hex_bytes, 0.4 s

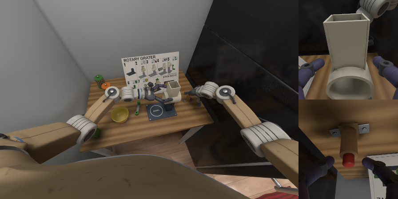R 306 579 462, 2 83 56, -100 0 3, 44, tips 0 -31 146, 0 30 147. L 110 459 374, 96 20 21, 21 1 -98, 78, tips 0 48 146, 0 -47 147. Base. Camera 659, 0 82 58, 100 0 0

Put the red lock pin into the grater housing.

80080A801800800800A628008008008008008007FC7FE6E480080080061F800800800800800800800800800
